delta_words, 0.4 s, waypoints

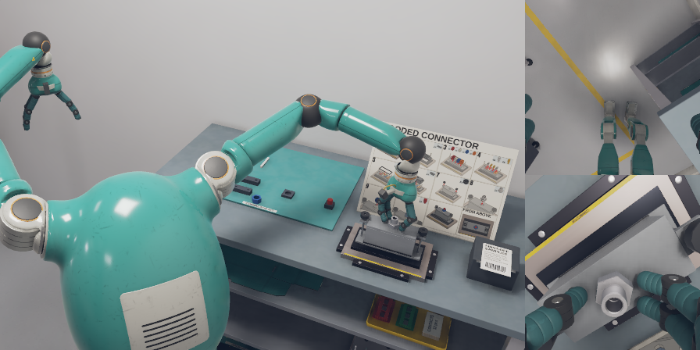R 408 912 1175, -1 100 0, -56 0 83, 41, tips 0 -30 145, 12 28 147, -12 28 147. L -613 758 1429, 0 100 0, 89 0 46, 126, tips 0 75 145, 12 -74 147, -12 -74 147. Base. Camera 1031, 2 55 84, 100 -4 0

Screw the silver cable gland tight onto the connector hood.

R right 0 tipaway 1 ccw 51 open 1t500499500i500500500m500500500 L right 0
